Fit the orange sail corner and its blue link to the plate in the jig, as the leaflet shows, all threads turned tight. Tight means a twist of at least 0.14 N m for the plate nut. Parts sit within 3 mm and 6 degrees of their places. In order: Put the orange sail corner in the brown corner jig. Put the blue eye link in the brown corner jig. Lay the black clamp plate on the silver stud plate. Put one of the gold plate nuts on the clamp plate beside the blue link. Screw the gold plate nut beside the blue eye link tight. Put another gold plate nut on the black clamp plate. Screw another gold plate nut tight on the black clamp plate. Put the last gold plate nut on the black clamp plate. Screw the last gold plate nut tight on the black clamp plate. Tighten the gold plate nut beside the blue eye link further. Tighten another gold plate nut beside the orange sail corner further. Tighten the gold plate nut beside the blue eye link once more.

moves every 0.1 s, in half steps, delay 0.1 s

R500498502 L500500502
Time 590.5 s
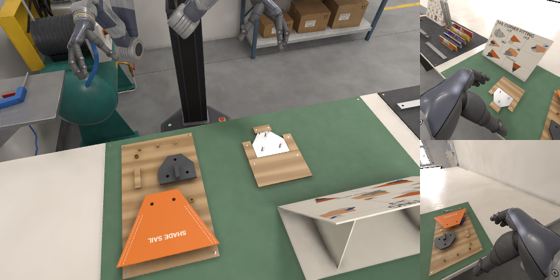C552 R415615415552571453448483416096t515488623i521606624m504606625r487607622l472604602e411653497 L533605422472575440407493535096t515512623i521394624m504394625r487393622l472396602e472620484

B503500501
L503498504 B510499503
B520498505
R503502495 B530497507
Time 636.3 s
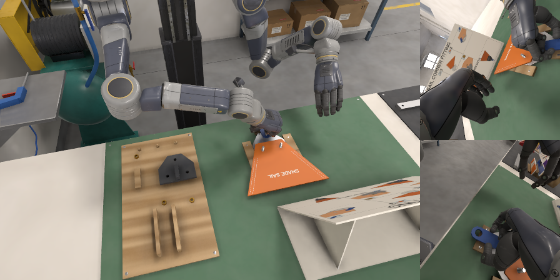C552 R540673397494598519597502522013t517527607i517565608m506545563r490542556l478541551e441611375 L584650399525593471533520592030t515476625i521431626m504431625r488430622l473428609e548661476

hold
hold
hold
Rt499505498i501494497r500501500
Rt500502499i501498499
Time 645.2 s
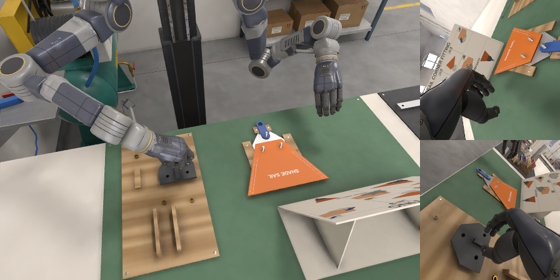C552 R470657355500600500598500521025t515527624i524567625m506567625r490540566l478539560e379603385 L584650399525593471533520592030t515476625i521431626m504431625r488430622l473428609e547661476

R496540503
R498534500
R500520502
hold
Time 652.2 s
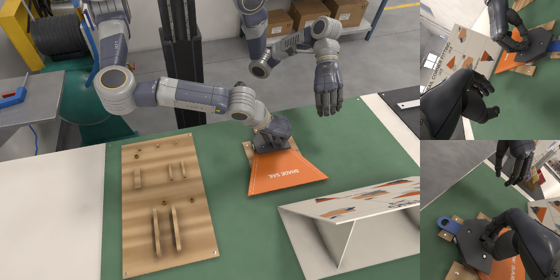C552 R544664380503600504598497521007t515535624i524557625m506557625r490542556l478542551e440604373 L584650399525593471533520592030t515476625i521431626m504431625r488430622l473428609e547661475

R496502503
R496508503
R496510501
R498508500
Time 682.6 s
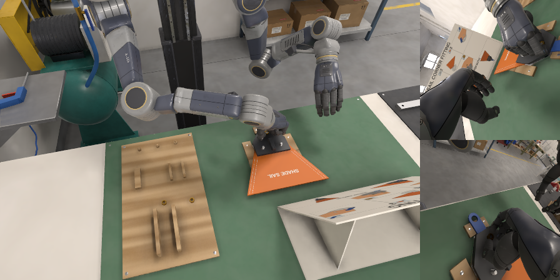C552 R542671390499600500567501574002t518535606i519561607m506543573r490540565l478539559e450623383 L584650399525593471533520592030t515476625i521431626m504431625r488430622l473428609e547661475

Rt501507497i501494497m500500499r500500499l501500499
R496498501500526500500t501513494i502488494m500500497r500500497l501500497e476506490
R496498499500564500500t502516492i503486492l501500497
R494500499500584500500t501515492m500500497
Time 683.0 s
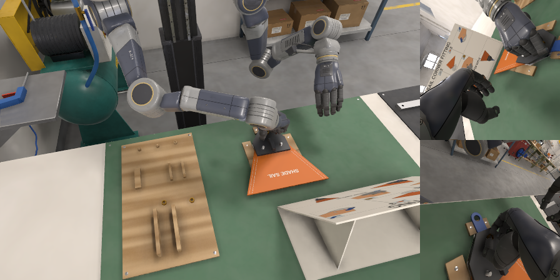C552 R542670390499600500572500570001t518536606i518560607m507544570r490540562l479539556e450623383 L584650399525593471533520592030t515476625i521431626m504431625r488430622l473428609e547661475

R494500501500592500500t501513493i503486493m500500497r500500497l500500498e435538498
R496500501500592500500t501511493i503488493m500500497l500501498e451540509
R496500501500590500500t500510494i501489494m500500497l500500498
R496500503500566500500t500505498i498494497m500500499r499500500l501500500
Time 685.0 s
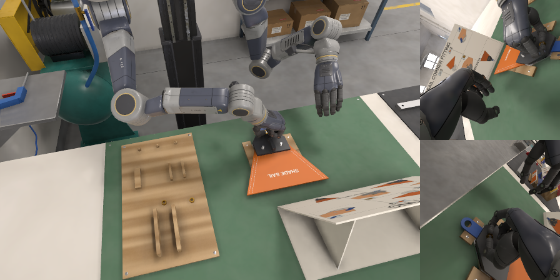C552 R541670390499600500598501518000t518537606i522560607m506544567r490540560l479539555e440629383 L584650399525593471533520592030t515476625i521431626m504431625r488430622l473428609e547661475

R498498500500552498500t501510495i498490495m500500497l500500498
R500498498t502509495i500491495m500500497r500501498l500501498
R500498498500504500500t502508495i501492495m500501498r500501498
Rt501508496i501493496m500501498l500501499
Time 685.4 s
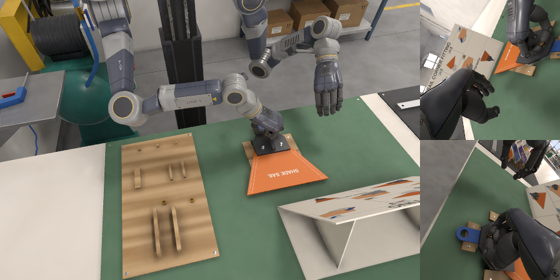C552 R541670390500600500600500495001t519536606i519560607m506544564r490541558l479540552e438631384 L584650399525593471533520592030t515476625i521431626m504431625r488430622l473428609e547661475

Rt500507496m500501499r500501499l500501499
Rt500505497i500495498
R498500500t500502499i501498499
R498500500500496500500t500499500i501501500m500499501r500499501l500499501
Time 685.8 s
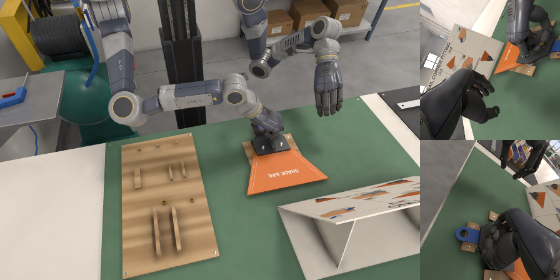C552 R541670390500600500600500495002t519536606i518560607m506545563r490541557l478541551e438632384 L584650399525593471533520592030t515476625i521431626m504431625r488430622l473428609e547661475

R498500500500466500500t500498500i500503500
R500500502500434500500t500496500i500504500
R500500502500416500500
R500498502500408500500t499500500i499499500m500500505r500500504l501499504
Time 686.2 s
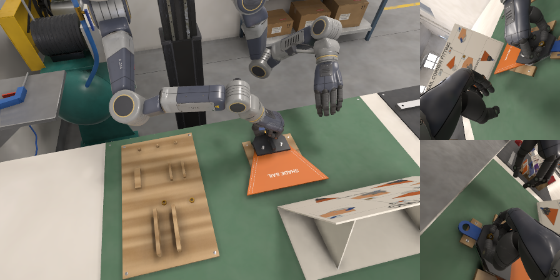C552 R541671390499600500596501528005t519533606i519563607m506544564r491540558l478540552e440629383 L584650399525593471533520592030t515476625i521431626m504431625r488430622l473428609e547661475

R501498504500408500500i499499500m500500510r499500508l501499507
R499498506500412500500t499508497i500493497m500500508r499500506l501499505
R499498504500436498500t499502500i500496500m500500506r500500505l500500504
R498496502500470498500t500505498i501494498m500500501r500500501l500500501
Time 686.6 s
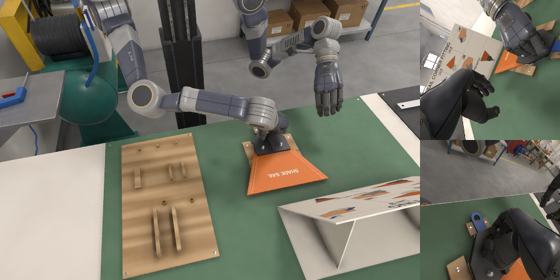C552 R542671390499600500556500583001t518535605i518560606m506543573r490540565l479539558e457621385 L584650399525593471533520592030t515476625i521431626m504431625r488430622l473428609e547661475

R496498501500516500500t501512493i502489494m500500498r500501498l500501498
R496500499500560500500t502517489i503485490m500500497r500500497l501500497e442526485
R494500499498584500500t502515491i503487492m500500497r500500497l501501497
R494500501500594500500m500500497r500500497l501501498e434550505
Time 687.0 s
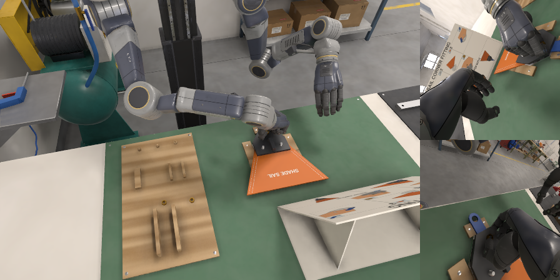C552 R542670390499600500575501566001t518536606i519560607m507543571r490540563l479539557e451623384 L584650399525593471533520592030t515476625i521431626m504431625r488430622l473428609e547661475

R496500503500594500500t501513493i500488494m500500497l501500498e453568529
R496500503500592498500t501511494i498489494m500500497r500500497l500500498
R498500500500572498500t501506497i499494497m500500499r500500499l500500499
R498500498500536500500t501500500i503499499m500500502r500500501l500500501
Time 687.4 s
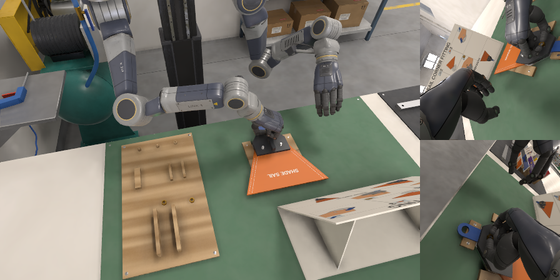C552 R541670390500600501600500498001t517536606i518560607m507543567r490540560l479540554e439636388 L584650399525593471533520592030t515476625i521431626m504431625r488430622l473428609e547661475

R500500500498492500500t501499500i504501500
R500500502498448500500t500497501i502503500
R498500502500420500500t500497500i501503500
R500500502500408500500r500500501
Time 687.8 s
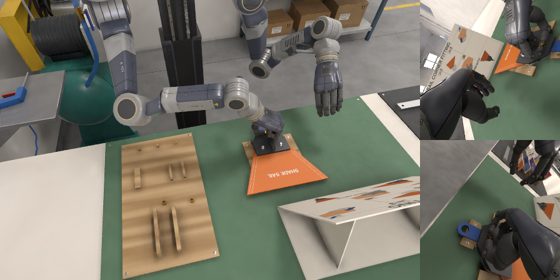C552 R541671390499600500596501528005t518533606i522562607m507543570r490540561l479540555e442633386 L584650399525593471533520592030t515476625i521431626m504431625r488430622l473428609e548661475

R501498504500406500500t499500500i496497501m500500505r500500505l500499504
R501496504500408500500t500506498i497496499m500500504r500500504
R499496504502424498500t500501500i497499500m500500504
R499498504502456498500t500503499i499497499m500500501
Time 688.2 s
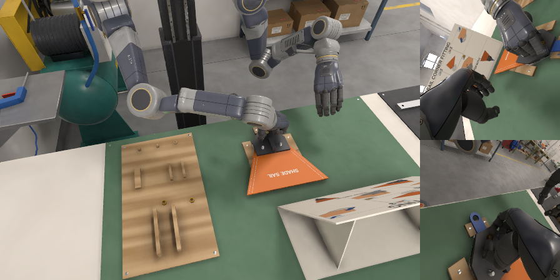C552 R542671390499600500563501578002t518534606i519560607m507543573r490540565l479539559e453626386 L584650399525593471533520592030t515476625i521431626m504431625r488430622l473428609e547661475

R496498503500498500500t501509495i501490495m500500498r500500498l500501498
R496498499498542500500t502517491i503484491m500500497r500500497l501500497
R495500497498576500500t502515492i503486492m500500497l501501497e431538491
R494500499500594500500t501514493i502487493m500500497r500500497l501501497e427550502
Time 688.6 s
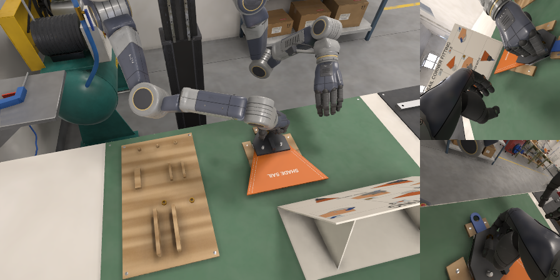C552 R542670390499600500571501571001t518535606i519559607m507543572r490540563l479539557e454626386 L584650399525593471533520592030t515476625i521431626m504431625r488430622l473428609e547661475

R494500501500598500500t501512494i502488494m500500497r500500497e447570531
R496500501500596500500t500510494i502489494m500500497l500500498e467568543
R498500498500582498500t501506497i502493497m500500499l500500499
R498500500500546498500t500502499i500498499m500500501r500500501l500500501
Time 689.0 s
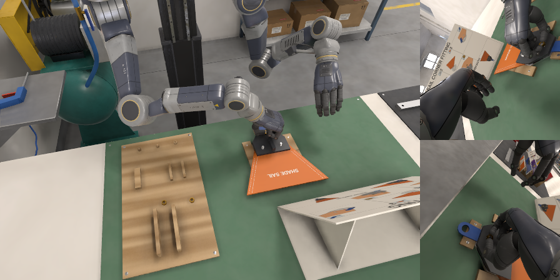C552 R541670390500600501600500507001t518535606i518559608m507543568r490540560l479540554e442638390 L584650399525593471533520592030t515476625i521431626m504431625r488430622l473428609e547661475

R498500500500504500500t500499500i500501500m500500502
R498502500500460502500t500497501i499503500
R500500502500428502500t500496500i499504500r500500501
R500498502500410500500t500497500
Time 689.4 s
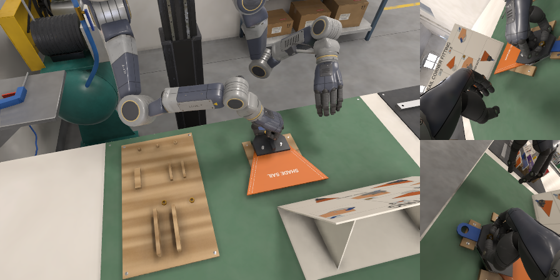C552 R541671390499600500597501523005t518533607i518562608m507543570r490540562l479540556e443637390 L584650399525593471533520592030t515476625i521431626m504431625r488430622l473428609e548661475

R501498504500402498500t500503500i501497500m500500504r500500504l500499504
R499498504500404498500t500508497i501493497m500500503r500500503l500499503
R499496504500416498500t500504500i501496500m500500504r499500503l500499503
R499496504500450498500t501504497i501495497m499500500
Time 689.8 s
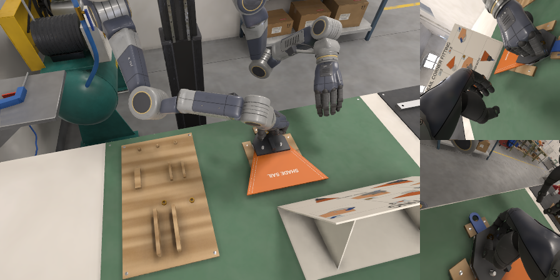C552 R542671390499600500559501580001t518535606i518560607m507543573r490540565l479539559e456627388 L584650399525593471533520592030t515476625i521431626m504431625r488430622l473428609e547661475

R498498502500490500500t501511494i502490494m500500497r500501498l500501498
R496500501500534500500t502516491i503486491r500500497l501500497
R496498499500570500500t501514492i502487492m500500497l501501497e436542494
R494500499500592500500t501513493i503487493m500500497r500500497l501501498
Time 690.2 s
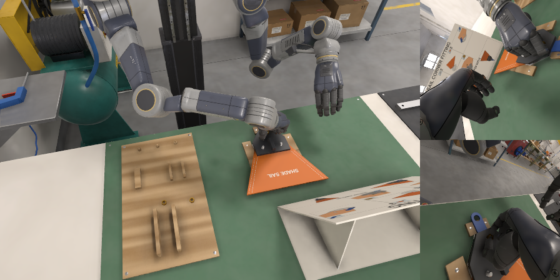C552 R542671390499600500574500567001t518535606i518559607m507543570r490540563l479539556e451630388 L584650399525593471533520592030t515476625i521431626m504431625r488430622l473428609e547661475

R494500499500598500500t501511494i502489494m500500497r500500497l501501498
R494500501500596500500t501509495i500490495m500500497l500500498
R496498501498586500500t501506497i498493496r500500498l500500499
R498498500500554498500t501502499i502497499m500500501r500500501
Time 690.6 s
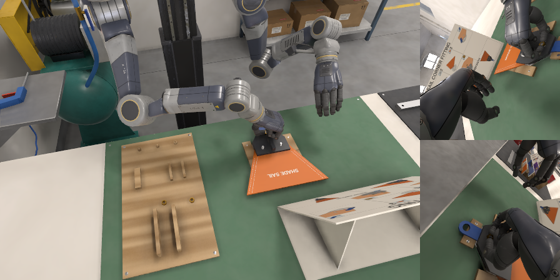C552 R541671390499600500600501503001t518536606i519559608m506543567r490540560l479540554e441639391 L584650399525593471533520592030t515476625i521431626m504431625r488430622l473428609e548661475

R500498500500514498500t500499500i503500500l500500501
R500500500500470500500t500498500i502502500
R500500502500432502500t500497501i501504500
R498500502500412500500t500497501i501503500
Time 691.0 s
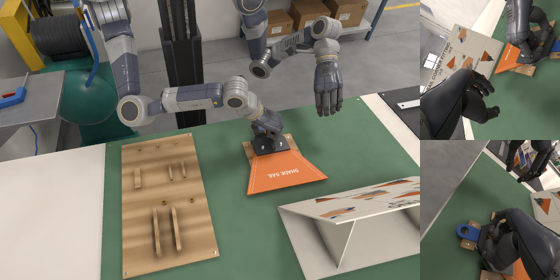C552 R541671390499600500599501512003t518534606i522560608m506543568r490540561l478540555e441639391 L584650399525593471533520592030t515476625i521431626m504431625r488430622l473428609e548661475

R499498504500402500500t499502500i498501500m500500506r500500505l500499504
R501498504500404500500t500506498i497495498m500500505r500500504
R501498504500412498500t501514493i498488494m500501501r500501501l501500501
R499496504502442498500t502518489i501483490m500500497r500500497l501501497
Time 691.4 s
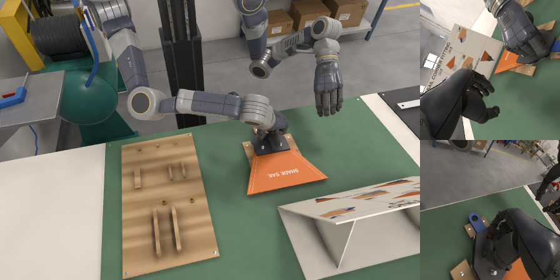C552 R542671390499600500567501574002t518535606i520560607m506543573r490540565l478539559e452629387 L584650399525593471533520592030t515476625i521431626m504431625r488430622l473428609e548661475

Rt502517490r500500497l501501497
R496496501500526500500t501515492i502486492m500500497r500500497l500500498
R496496501498566500500t501511494i502489494m500500497r500500497l500500498e437536492
R494496501498588500500t501508495i501491495m500500497
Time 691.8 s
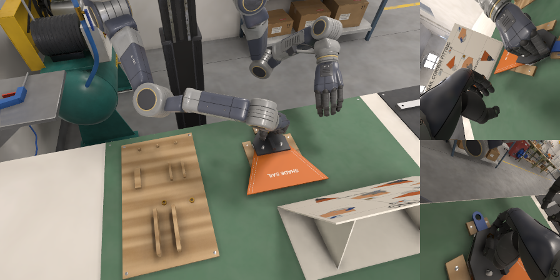C552 R542671390499600500572501569000t517537605i520559607m507544568r490540561l479540555e452629387 L584650399525593471533520592030t515476625i521431626m504431625r488430622l473428609e548661475

R494498501500598500500t502507496i500492496m500500497r500500497l500501498e436558518
R496496501500598498500t502506497i502493497m500500497l500501498
R498496500500590498500t501504498i501496498e475544531
R498496500500560500500t500502499i500498499m500500501l500499500
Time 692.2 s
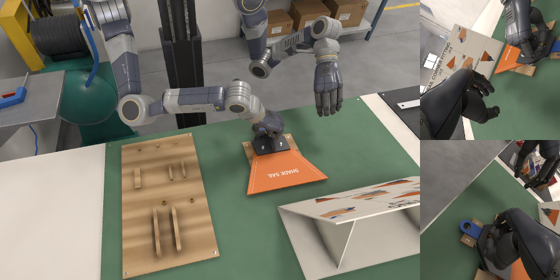C552 R541671390500600500599500513000t517536606i519559607m507543565r490540558l478541553e442638390 L584650399525593471533520592030t515476625i521431626m504431625r488430622l473428609e547661475

R498498502500524500500t500500499i499500500r500500501l500499501
R498498502500478500500t500498500i500501499
R498500500500438500500t500497499i499503499
R500500500500414500500t500497500
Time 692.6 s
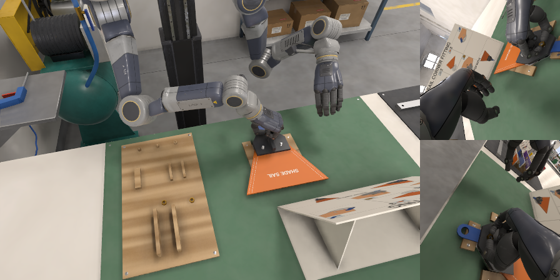C552 R541671390500600500599500517003t517534605i518561607m507543567r491540559l478540553e442639391 L584650399525593471533520592030t515476625i521431626m504431625r488430622l473428609e547661475

R500500502500404500500t500499501i499501501m500500506r500500505l501499505
R501498504500404500500t501504499i501496499m500500507r500500507l501499506
R499498506500408500500t502512495i502489495m500500504r499500503l501500503
R499496504500436498500t503519490i504483490m500500498r499501498l500501498
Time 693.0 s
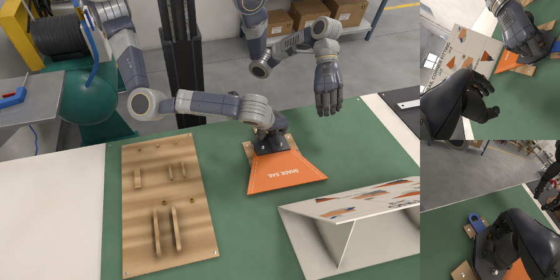C552 R542671390499600500570501572003t517534605i518561607m507543572r491540564l479539558e451631388 L584650399525593471533520592030t515476625i521431626m504431625r488430622l473428609e547661475

R498496502500472498500t502518490i503484490r500500497
R496496503500516498500t501516491i503485491m500500497r500500497
R496496501500558500500t501515492i503486492m500500497r500500497l501501498
R496498501500586500500t501513493i502487493m500500497l501501498e429548499
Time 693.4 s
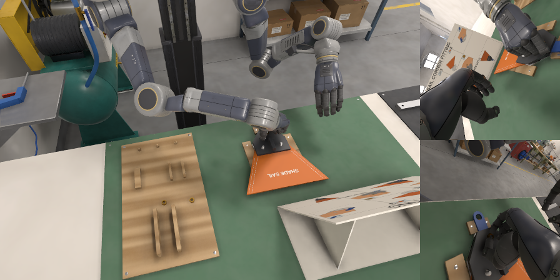C552 R542671390499600500569501572000t518537605i519560607m507543569r490540561l479540555e453630388 L584650399525593471533520592030t515476625i521431626m504431625r488430622l473428609e547661475

R496498501500598500500t501511494i502489494m500500497r500501497l500501498
R496498501500598498500t500508495i502491495m500500497r500501497l500500498
R496498501500594498500t500507496i501492496m500500497l500500498
R498498500500568498500t500506496i499493496m500501498r500501498l500501498
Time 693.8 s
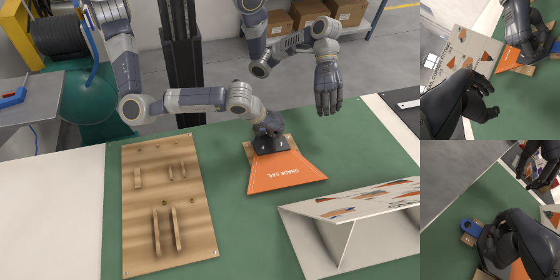C552 R541671390499600500600501508000t518537606i519560607m507543565r490541557l478541552e441639391 L584650399525593471533520592030t515476625i521431626m504431625r488430622l473428609e547661475

R498496500500530498500t500505497i500494497
Ri501495497m500501499r500501499
Rt501504498m500501499r499501499
Ri501496497
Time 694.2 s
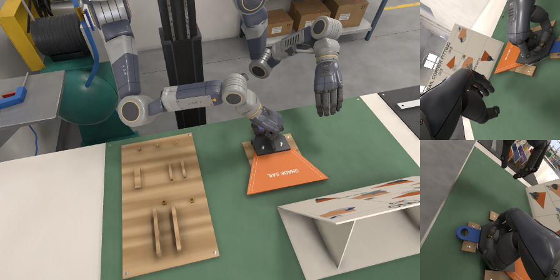C552 R541671390500600500600500495001t518536605i518560608m507544563r490542556l478542551e440641393 L584650399525593471533520592030t515476625i521431626m504431625r488430622l473428609e547661475

R498498500500500500500t500502499i500498499r500501500
R498498500500502500500t499500500i499500500m500499501r501499500
R500498502500480500500t500498500i500501500
R500500502500444502500t500497501i500503500
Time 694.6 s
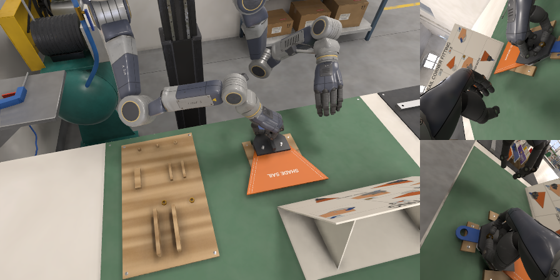C552 R541671390500600500600500496002t518535606i518560608m507544563r490542556l478542551e441641393 L584650399525593471533520592030t515476625i521431626m504431625r488430622l473428609e547661475

R500500502500418502500t500497500i500504500
R500500502500406500500
R499498504502404498500t500501500i500498500m500500511r499499510l501497509
R499498504502406500500t500508497i501491497m500500509r499499509l501497507
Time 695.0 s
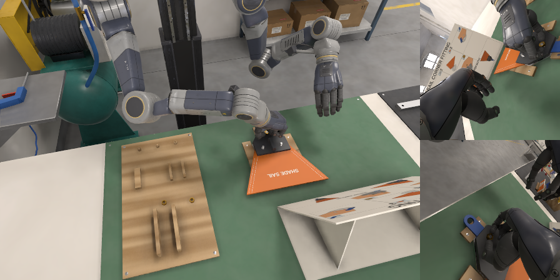C552 R542671390499600500583501555007t518532606i518564608m507544564r491541556l478542551e447634388 L584650399525593471533520592030t515476625i521431626m504431625r488430622l473428609e547661475

R499498504500428498500t502516493i503485492m500500504r499500505l501498504
R499496504500464498500t502519489i503483489m500500497r500501497l500500498
R496498503500508500500t502517491i503485491r500500497
R496498503500552500500m500500497r500500497l501501498e452530493
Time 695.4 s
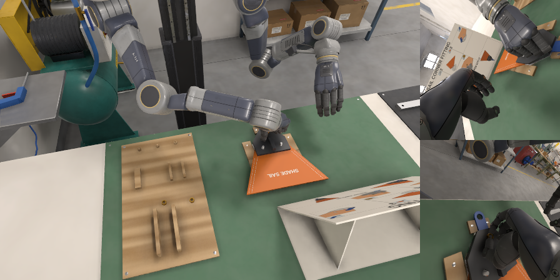C552 R542671390499600500554500584000t518536605i520559607m507543569r490541562l479539556e459625389 L584650399525593471533520592030t515476625i521431626m504431625r488430622l473428609e547661475

R496498503498582500500t501513493i501487492m500500497r500501497l501501498
R496498501498596498500t502511494i503488493m500500497r500501497l501501498
R496498501500598498500t501509495i502491494m500500497l500500498
R496498501502594498500t501507496i501492495m500500497r500501497l500500498
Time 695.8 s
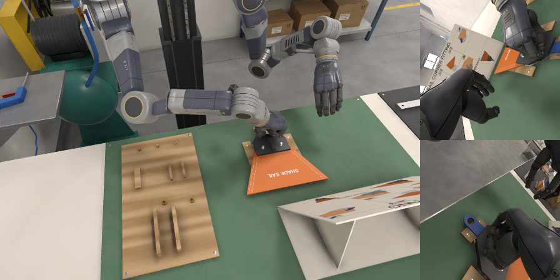C552 R542671390499600500593501537000t518537605i520559608m507543566r490541559l479540553e446633388 L584650399525593471533520592030t515476625i521431626m504431625r488430622l473428609e547661475

R498498502500574498500t500504498i499495497m500500499r500500499l500500499
R498498500500540498500t500501500i500499500m500500501r500500501l500500501
R500498500500498498500t500499500i500501500m500500502
R500498500500452500500t501498500i501503500
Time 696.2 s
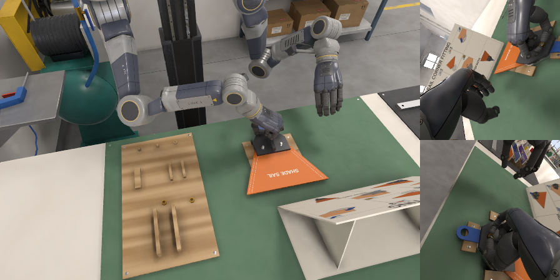C552 R541671390500600501600500496001t517536606i519560608m507543565r490541558l479540553e441640392 L584650399525593471533520592030t515476625i521431626m504431625r488430622l473428609e547661475

R500500502500422500500t500497501i500504500
R500500502500406500500
R499498504500402500500t500501500i499499499m499500508r500499507l500499506
R499498504500406500500t501508497i500492497m499500507r500499506l500499505
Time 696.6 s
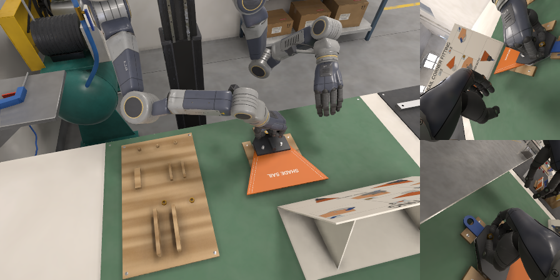C552 R542671390499600500580501560005t517533606i519563608m507543567r490541560l478540555e449631388 L584650399525593471533520592030t515476625i521431626m504431625r488430622l473428609e547661475

R499498504500424498500t502516492i502485493m500500503r500500502l501500502
R499496504500456498500t502520489i503482490m500500497r500500497l501501498
R498496502500498498500t502518490i503484491r500500497
R496496501500542500500t502515491i502487492m500500497r500500497l500500498e460524491
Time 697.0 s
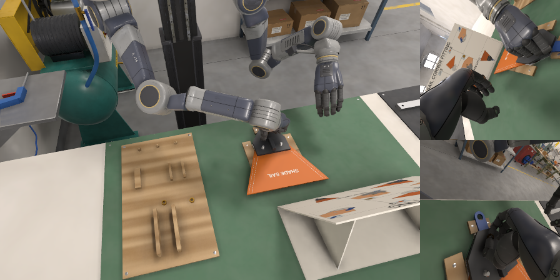C552 R542671390499600500554500584000t518537605i519558607m506543570r490541562l479540556e458625388 L584650399525593471533520592030t515476625i521431626m504431625r488430622l473428609e547661475

R496496501500576500500t502512493i502490494m500500497r500500497l500500498
R496498501498594500500t501508496i502493496m500500497l500500498
R496498501498600500500t500506497i501494497m500500497r500501497l500501498e443558523
R496498501500596498500t500505497i500495497m500500497l500501498
